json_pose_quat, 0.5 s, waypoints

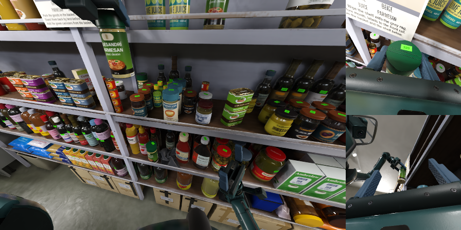R 357 -128 1115, 2 29 96, 84 -53 14, 105. L 453 232 1468, 89 14 -43, 16 -99 1, 66. Base. Head 10 35. Camera 116 16 1439, 81 14 -57, 17 -98 0
{"right": {"position": [0.357, -0.128, 1.115], "rotation": [0.468, -0.078, -0.123, -0.872], "gripper": 0.105}, "left": {"position": [0.453, 0.232, 1.468], "rotation": [0.039, -0.841, -0.070, -0.535], "gripper": 0.066}, "base": [0.000, 0.000, 0.000], "head": [0.175, 0.611]}

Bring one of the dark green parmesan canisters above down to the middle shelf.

{"right": {"position": [0.358, -0.128, 1.115], "rotation": [0.468, -0.078, -0.122, -0.872]}, "left": {"position": [0.532, 0.336, 1.342], "rotation": [0.044, -0.840, -0.079, -0.534], "gripper": 0.056}}
